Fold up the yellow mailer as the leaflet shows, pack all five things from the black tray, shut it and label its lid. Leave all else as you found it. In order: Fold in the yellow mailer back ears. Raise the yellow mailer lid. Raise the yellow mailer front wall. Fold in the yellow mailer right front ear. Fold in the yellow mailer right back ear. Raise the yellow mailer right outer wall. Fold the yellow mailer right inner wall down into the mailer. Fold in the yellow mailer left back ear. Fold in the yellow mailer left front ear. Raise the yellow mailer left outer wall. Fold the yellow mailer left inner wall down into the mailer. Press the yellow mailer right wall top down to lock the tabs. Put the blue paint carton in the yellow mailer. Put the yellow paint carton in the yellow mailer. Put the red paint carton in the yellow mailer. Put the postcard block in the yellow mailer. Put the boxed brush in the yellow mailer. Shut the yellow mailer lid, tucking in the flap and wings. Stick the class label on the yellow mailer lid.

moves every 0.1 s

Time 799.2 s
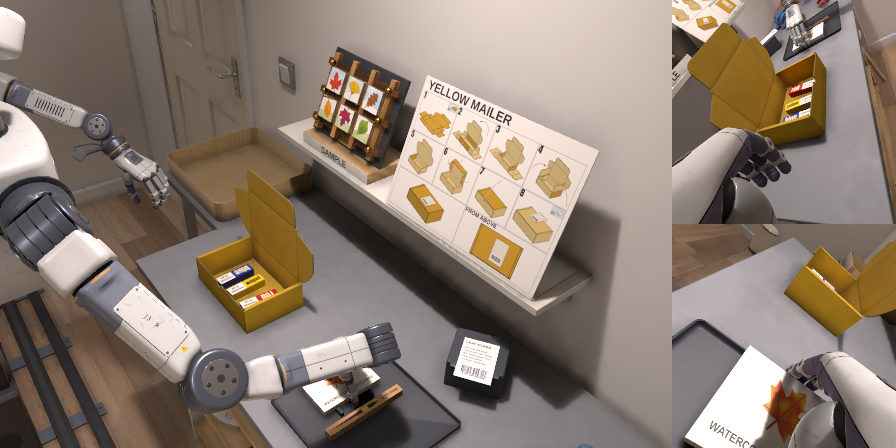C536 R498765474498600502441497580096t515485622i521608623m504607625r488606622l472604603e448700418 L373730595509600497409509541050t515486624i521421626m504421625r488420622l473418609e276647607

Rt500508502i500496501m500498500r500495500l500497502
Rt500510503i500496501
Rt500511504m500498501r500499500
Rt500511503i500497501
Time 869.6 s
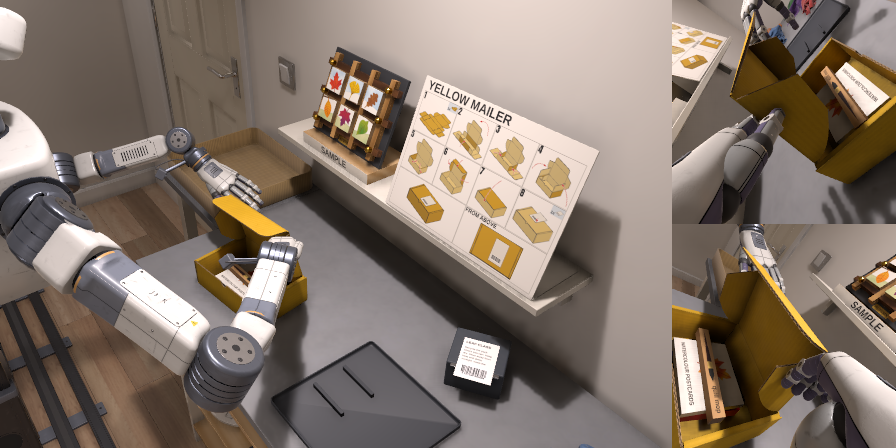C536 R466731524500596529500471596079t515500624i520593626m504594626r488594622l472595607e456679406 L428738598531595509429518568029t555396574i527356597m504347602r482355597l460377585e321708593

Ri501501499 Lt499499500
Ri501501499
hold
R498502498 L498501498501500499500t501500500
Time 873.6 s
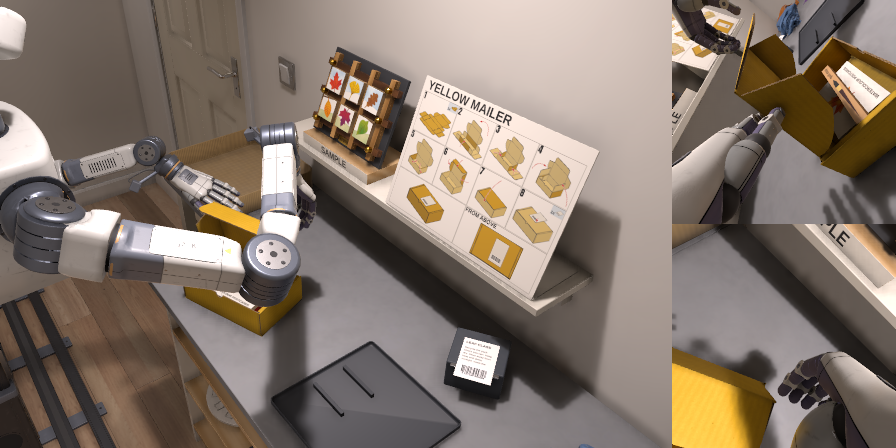C536 R465706539465590475564542564054t515512624i521581625m504582625r488583622l472584609e469671454 L414737590529595514417518552029t555396574i527356597m504347602r482355597l460377585e303710588

R489502507 L498498499
hold
hold
hold
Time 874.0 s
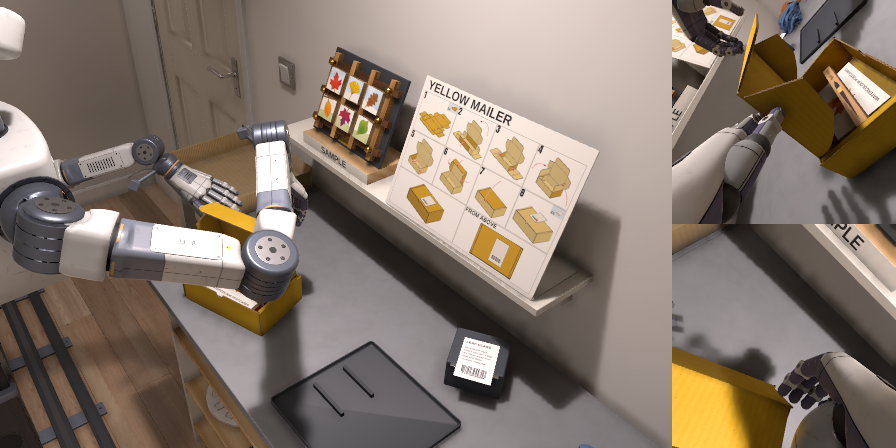C536 R463707541465590475564543564054t515512624i521581625m504582625r488583622l472584609e468672457 L414736590528595514416517551029t555396574i527356597m504347602r482355597l460377585e302710588

hold
R499500500
hold
hold
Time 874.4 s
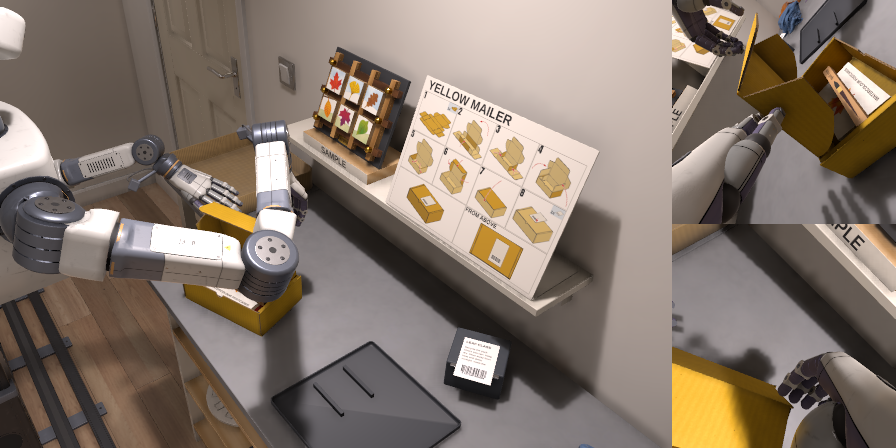C536 R462707541465590475564543564054t515512624i521581625m504582625r488583622l472584609e468672456 L414736590528595514416517551029t555396574i527356597m504347602r482355597l460377585e302710588

hold
R502512502 L500500498
R504525503 L501500497
R503530502 L502500495
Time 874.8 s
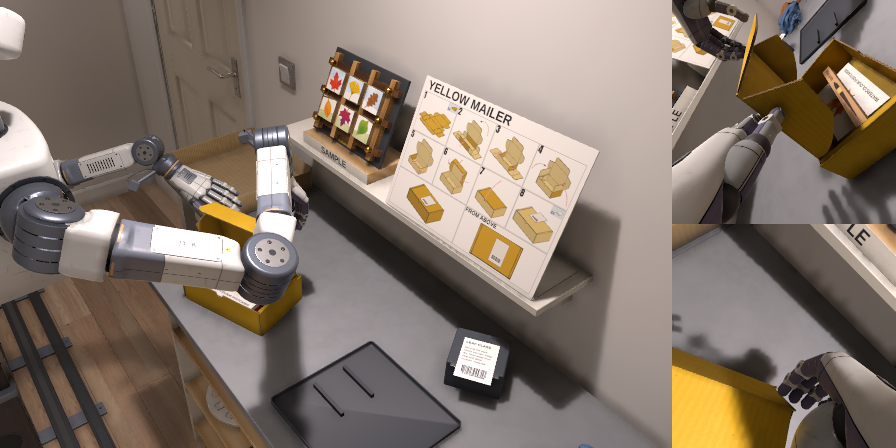C536 R463711542465590475564543564054t515512624i521581625m504582625r488583622l472584609e468674456 L414736590528595514416517551029t555396574i527356597m504347602r482355597l460377585e303710588

R502527500501500499500 L503500495
R500526499502500499500 L502500495
R499524498502500498500t501503500 L502500496499501500500
R500516499 L502500497
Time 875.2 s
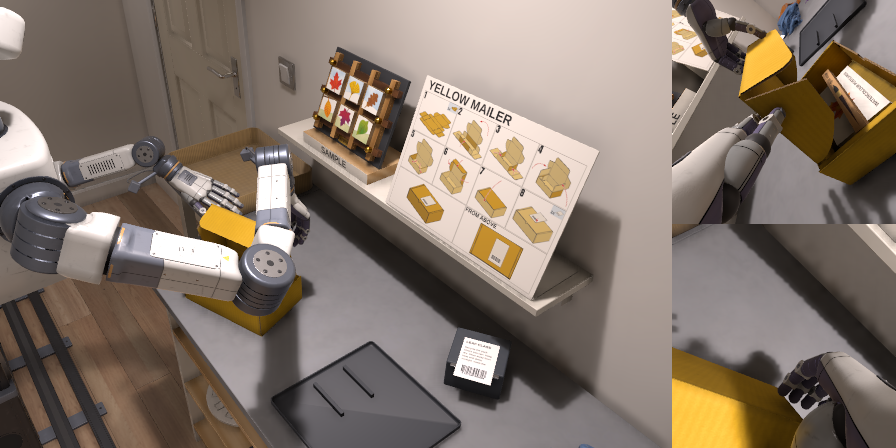C536 R463721542466591476564541565057t515509624i521581625m504582625r488583622l472584609e466678454 L415736588528595514416518552029t556396574i527356597m504347602r482355597l460377585e303710587

Rt501504500 L502501499500500500500
Rt501505500
hold
R500501500t500506500
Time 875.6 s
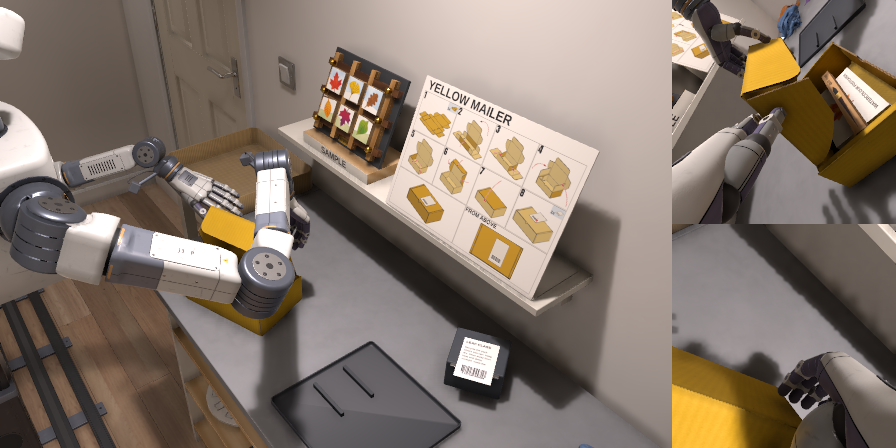C536 R463723542466591476564541565057t515510624i521581625m504582625r488583622l472584609e466679454 L415737587529595514416518552029t556396574i527356597m504347602r482355597l460377585e304711587

Ri500498500r499495500 Lt498500500
Rr498496500
Rr499494499
Rr499495499 Lt500500501
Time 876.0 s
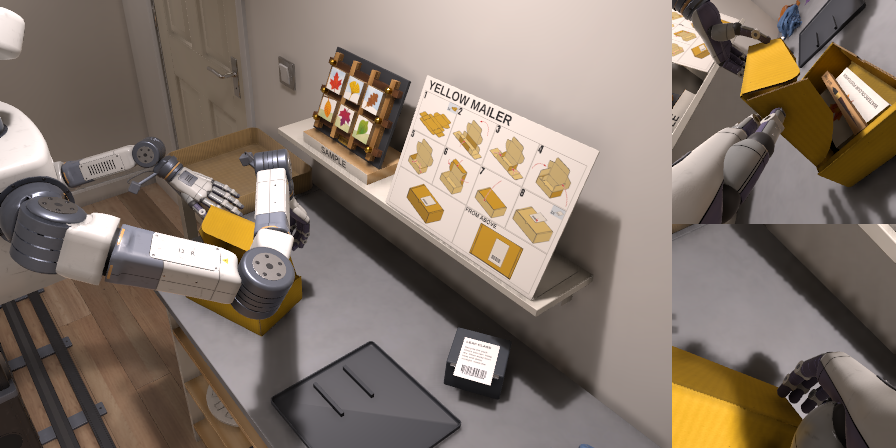C536 R463723541466591476564541565055t515511624i521580625m504582625r486577621l472584609e466679454 L415737587529595514416518552030t556397574i527356597m504347602r482355597l460377585e304711587

Rr499495499 Lt501500500
Rr499495499 Lt499499500
Rr500495499 Lt497499500
Rr500495499
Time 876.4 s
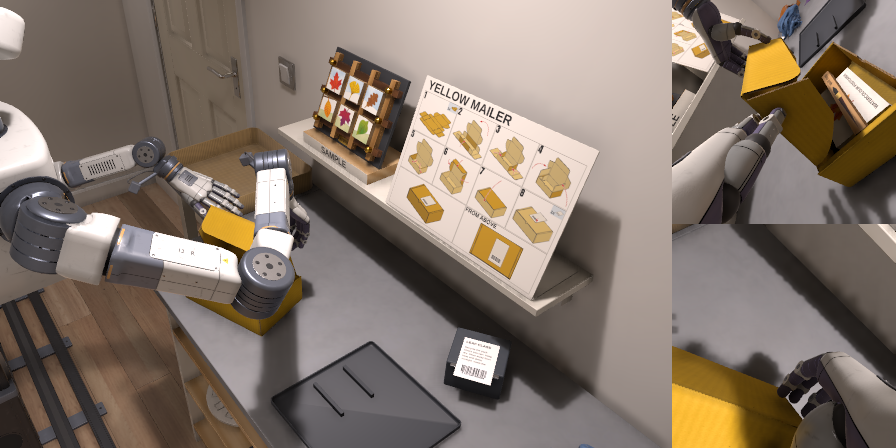C536 R463723542466591476564541565055t515511624i521580625m504582625r486571620l472583609e466679454 L415737587529595514416518552029t556396575i527356597m504347602r482355597l460377585e304711587

Rr500495499
Rr500495499
Rr501495499
Rr501495498 Lt499499499
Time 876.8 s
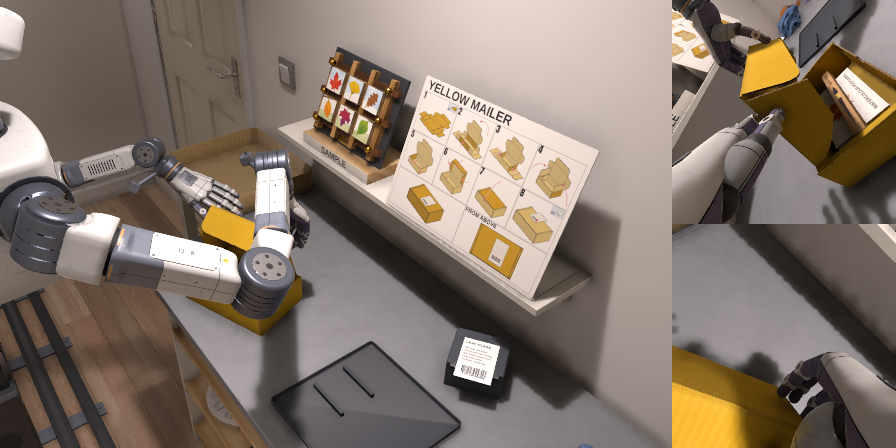C536 R463723542466591476564541565055t515511624i521580625m504582625r486565619l472583609e466679454 L415737587529595514416518552029t555396575i527356597m504347602r482355597l460377585e304711587

Rr501495498
Ri500496500r500498501
Rr500495498
hold
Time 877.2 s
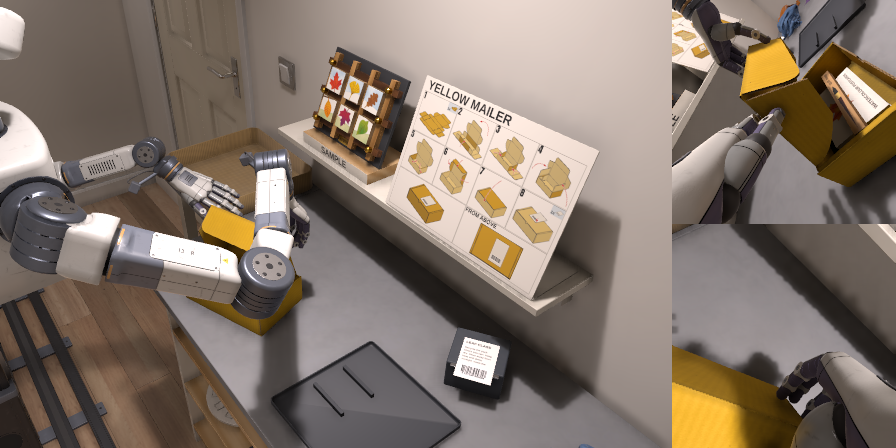C536 R463723542466591476564541565053t515511624i521576625m504582625r487559617l472584609e466679454 L415737587529595514416518552029t555396574i527356597m504347602r482355597l460377585e304711587

Rr501495498
Ri500499500r501495498
Rr501495498
hold
Rr501496498
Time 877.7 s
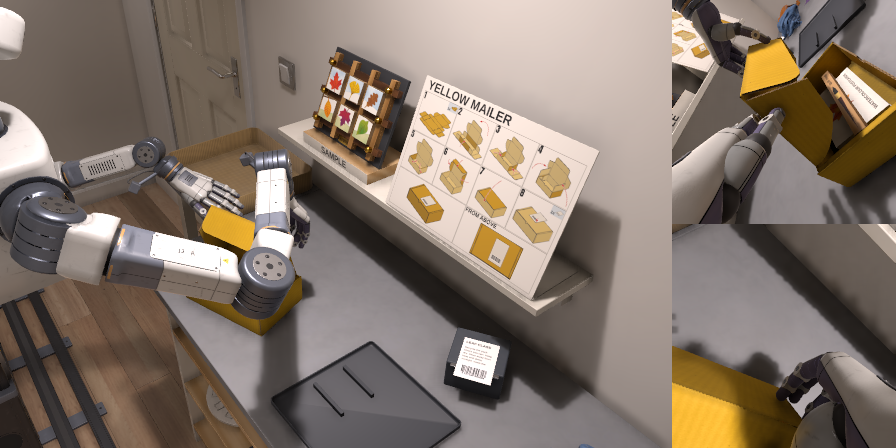C536 R464723541466591476564541565053t515511624i521575625m504582625r488555615l472584609e466679454 L415737587529595514416518552029t555396574i527356597m504347602r482355597l460377585e304711587

Rr501496498
hold
Rr500497498
Rr500498499
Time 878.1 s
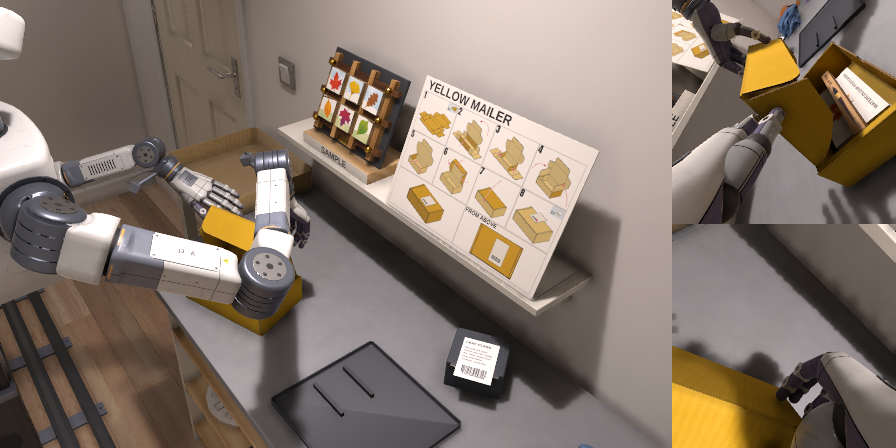C536 R464723541466591476564541565052t515511624i521575625m504582625r488552614l472584609e466679454 L415737587529595514416518552029t555396574i527356597m504347602r482355597l460377585e304711587

Lt499500500
hold
R498502497503500498500 L500501499501500500500
R494505492508500495500 L498503496503500498500t498499500
R491507486512500492500 L495505492505500497500t500499500
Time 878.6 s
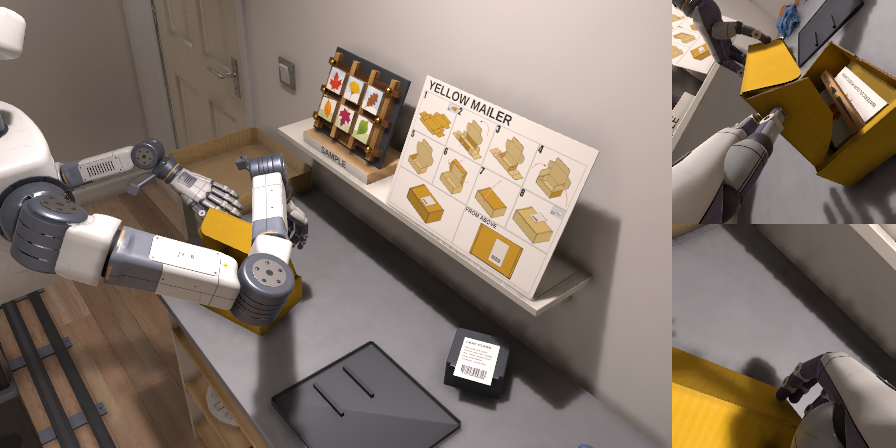C536 R462724540470594482566534567052t515511624i521575625m504582625r488551613l472584609e466680451 L414737587530594516417518553029t556396574i527356597m504347602r482355597l460377585e303711586

R489509484514500491500e498508461 L494506490505500497500t498499500
R490509484514500491500r500499499 L494507490505500497500t499500500
R490510486514500491500r500498499 L495508491506500496500t500500499
R491512486514500491500r500497499 L495508492506500496500t500499500
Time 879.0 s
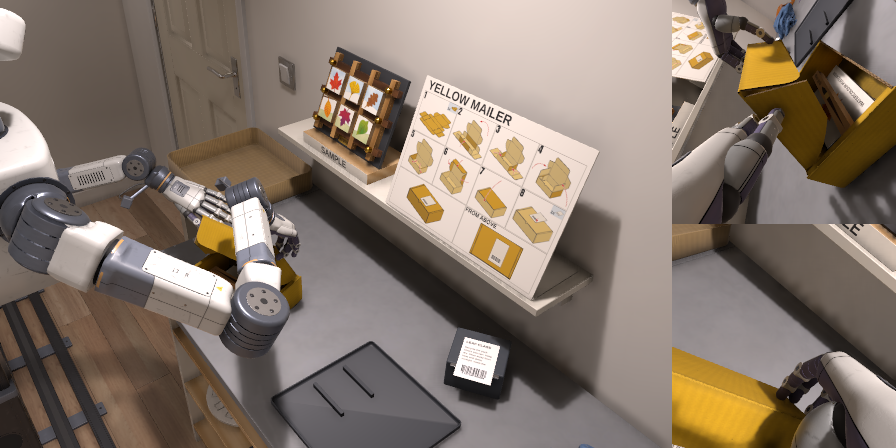C536 R459727535483598500569512571052t515512624i521576625m504582625r488551613l472584609e464683436 L412740583535591523418518554029t555396574i527356597m504347602r482355597l460377585e297712583

R490513486514500491500i500498501r500497499 L495508492506500497500t499500500
R492511489511500493500 L496507494504500498500t499500501
hold
R499503499502500499500
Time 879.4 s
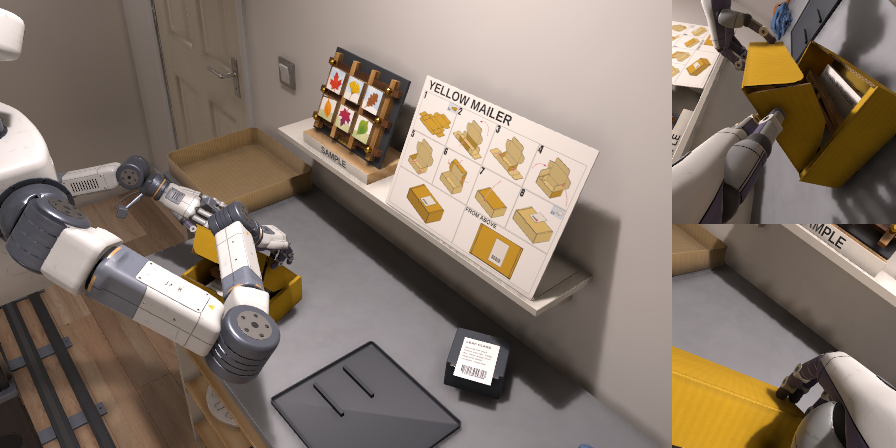C536 R457730532490599512569498572052t515512624i521576626m504582625r488549612l472584609e461686426 L411742581538589527419518555029t555396575i527356597m504347602r482355597l460377585e294713580

Ri500501500r500498499
Ri500502499
Rr500498499
hold
R499505498503501498500t500501500r500499499 L500502499501499499500
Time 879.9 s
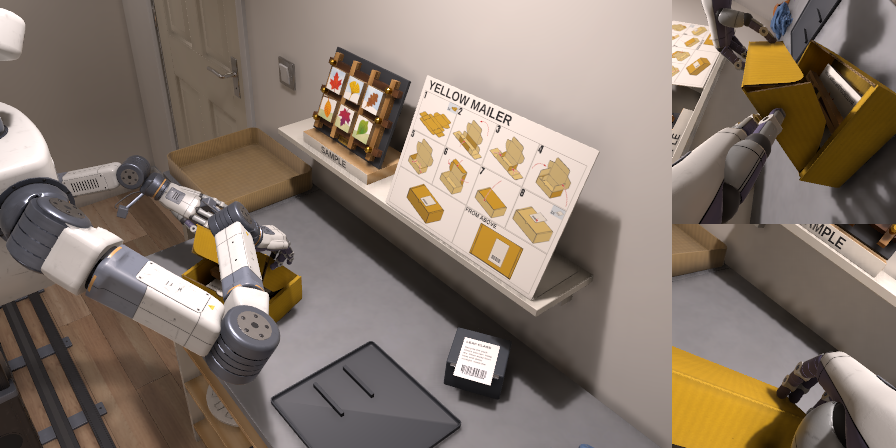C536 R457730532490599513569497572053t515512624i521578625m504582625r488547612l471583609e461686425 L411742581538589527419518555029t555396575i527356597m504347602r482355597l460377585e294713580

R496510493509501494500t500499500i500499501r500501500 L498505497503499498500
R493515489513500492500t500498500i500502501m500502500r500503501l501501500 L496508495505500497500t500500499
R491517487515500490500l501500500 L495510494506500496500
R492518488515500490500i500501500l500499500 L494507497505500497500
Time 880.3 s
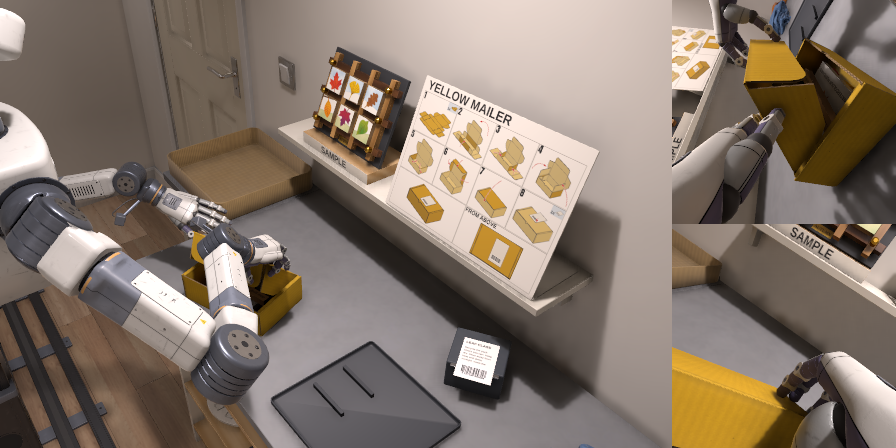C536 R455734529500596527568480570058t515509624i521580626m504584625r488549612l472584609e455690416 L410744580541586532419518556029t555396574i527356597m504347602r482355597l460377585e291714577

R493519490515500490500l500499500 L492503503t501500500
R494520491516500490500 L490498509t500499500
R495521492516500490500r499501500e471518478 L488497511
R495518493513500491500e475515484 L491497508t499500500
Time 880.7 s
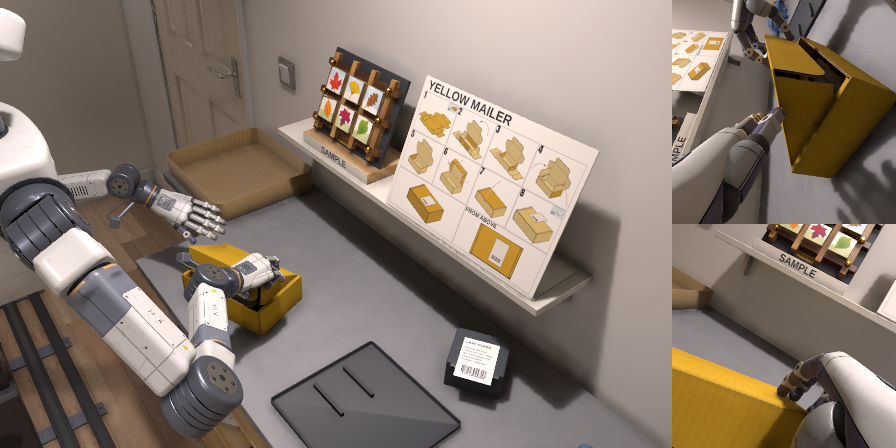C536 R453741526513588546564457564059t515508624i521580626m504584625r488550612l471583609e445696406 L406744582542584533419518556029t556396574i527356597m504347602r482355597l460377585e286711578

Ri500499499 L495499504t500500501
Rt501505500i500498499r499516507l501497500 Lt500500501
Rt501509500i500495499m500498500r500526509l502495500 Lt501500500
Rt501511500m500497500 L501500501
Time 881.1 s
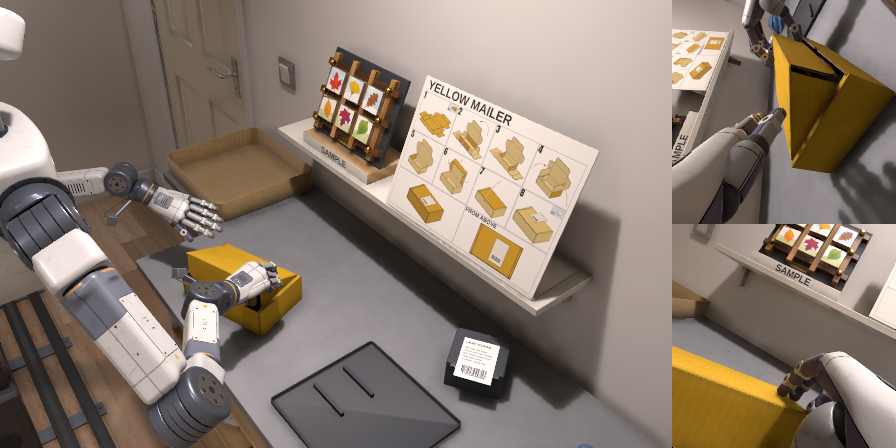C536 R452743525516584551562451561058t515509624i521580625m504585625r486565619l472581609e442698404 L404744583542584533419518556030t557396574i527356597m504347602r482355597l460377585e285709579

Ri499495500
Rm500496500r501503501
Rt500506500m500497500 Lt498500500
Rt500504500i500496500m500498500
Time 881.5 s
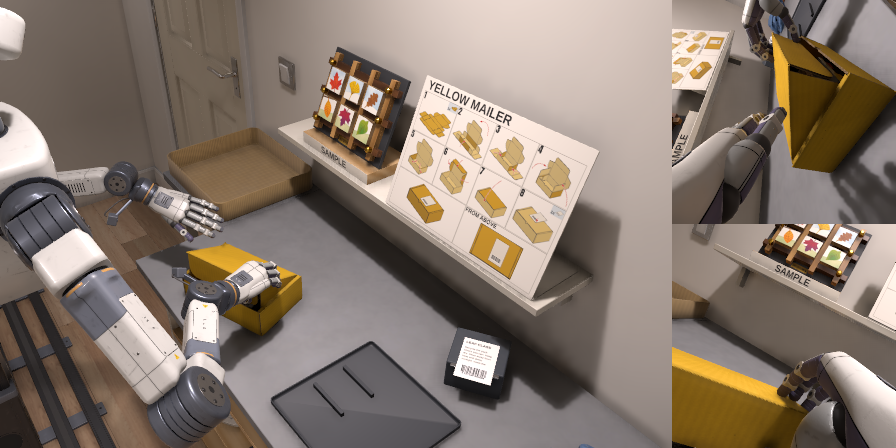C536 R452743525517584551562450561054t515513625i521579626m504584625r488576622l473578609e442698404 L405744583542584533419518556029t557396574i527356597m504347602r482355597l460377585e285709579

Rt500503500i500497500
R499503499499500501500t500502500i500498500m500499500 L496500500498500501500
R498505497498500502500 L491501500495499504500
R498506497495500503500t500502500i500498500 L486501501493499506500
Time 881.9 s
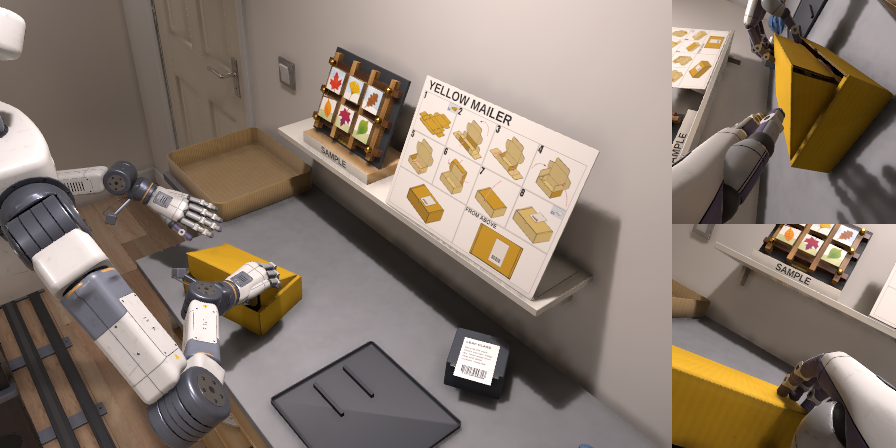C536 R452744525516585550562452562056t514511625i521580626m504585625r488576622l473578609e442698404 L403744583540586531419518555029t555396574i527356597m504347602r482355597l460377585e284708580

R498505498491500505500t501504500m500497500 L485501501493498506500e493492504
R499504498488501506500t501508499i500494499m500495499 L484501501493498506500e492492504
R499504499486501505500 L485501501492499506500t500499500e493491505
R499504499485501504500m500494499 L485501501492499507500
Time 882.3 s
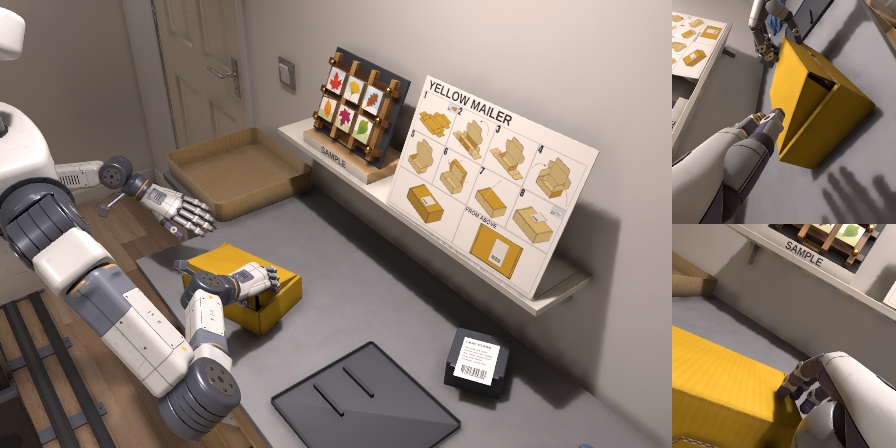C536 R451746523511592538565465567052t515514624i521577625m505585625r488576622l473578609e446696408 L396744583532592523416516552029t555396574i527356597m504347602r482355597l460377585e281705582

R499503500485500503500i500498500m499496500 L485501501492499507500
R498504500485501503500t501503500m499497500 L485501501492498507500
R498503501485501503500t500503500i500498500m500496500r500498500l500498500 L485501501492498506500t501501500
R498503501484502503500t500501500m500496500r500497500l500497500 L485502501492499506500
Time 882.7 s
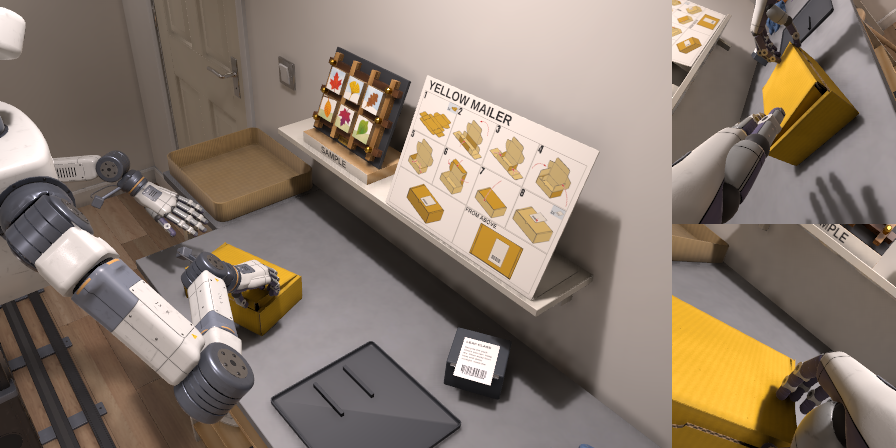C536 R450747523507598519567481572048t515517624i521576625m504585625r488576622l473578609e451695415 L390745583523596513414514548029t555396574i527356597m504347602r482355597l460377585e278701584

R498504502484502503500 L485502501492499506500t500500501
R498505503485502503500t500497500i500504500r500507500l500507500 L485502502493499507500
R499505503486502503500t500495500i500506500m500499500l500507500 L484501501493499507500
R499506503487502503500i500506500l500506500 L484501501492499507500
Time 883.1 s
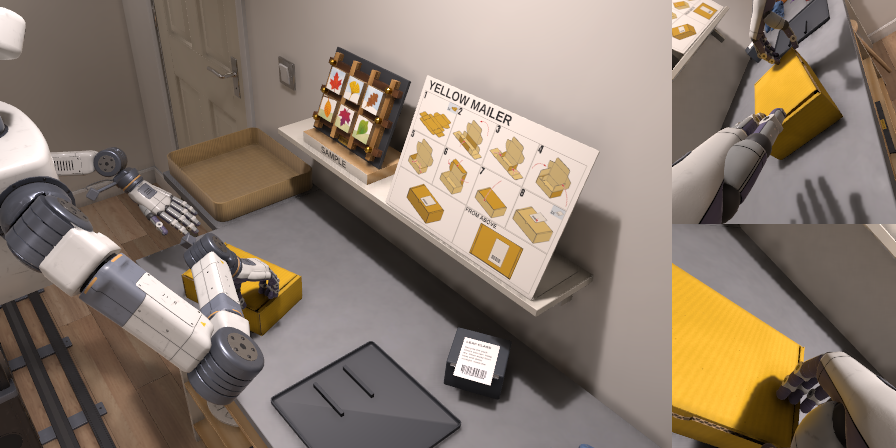C536 R449749523503600498570499572049t515515624i521578625m504581625r488579622l472582610e453697425 L384746583514599504412511546029t556396575i527356597m504347602r482355597l460377585e276696587

R499505502490502502500i500506500 L488501500493499505500
R500503502
Ri500505500
R501503500499500500500i500505501
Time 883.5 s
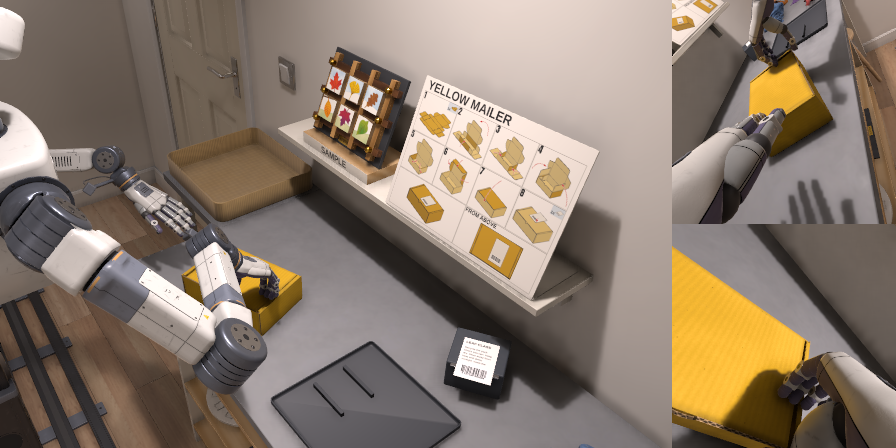C536 R449749523502599490571506570052t515513624i520580625m504581625r488581622l472583610e454698430 L380746583510599498411510545029t555396575i527356597m504347602r482355597l460377585e275694588

Ri501506501
L500501501
R501501501500500500500 L501500501
hold
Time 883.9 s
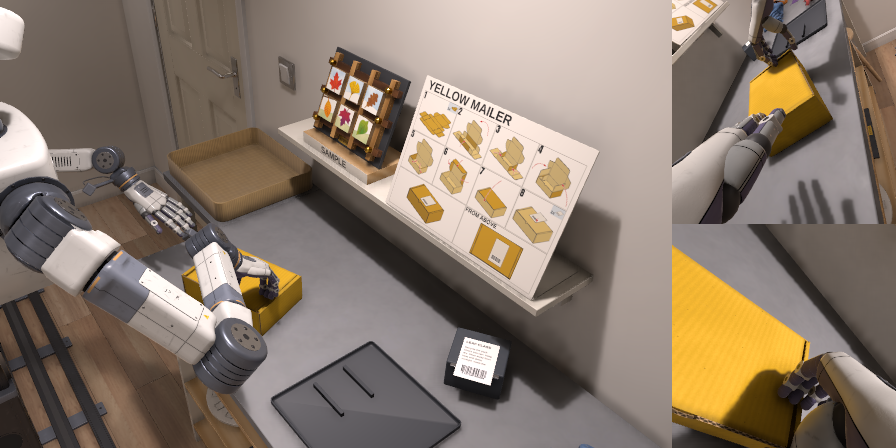C536 R449749523502599489571506570053t515513624i521580625m504581625r488581622l472583610e454698430 L380746583510599498411510545029t555396575i527356597m504347602r482355597l460377585e275694588

R501501501i501506500 L501500500
hold
hold
R501504501498500501500 L498501501499499501500
